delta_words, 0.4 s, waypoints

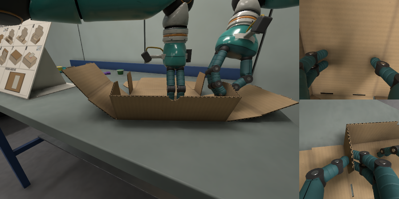R 176 90 278, -27 88 -38, -96 -24 14, 0, tips 0 -8 145, 12 8 146, -12 8 146. L 64 132 333, 1 100 -1, 3 1 100, 80, tips 0 49 145, 12 -48 147, -12 -48 146. Base. Head 4 22. Camera 151, 0 38 93, 100 0 0

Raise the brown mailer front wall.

R right 1 down 7 away 11 tipnear 2 open 1t500508496i500495497m500495498 L left 3 down 14 away 1 tipaway 0 close 15t500498501i500502502m500500500 B500500500 E500499
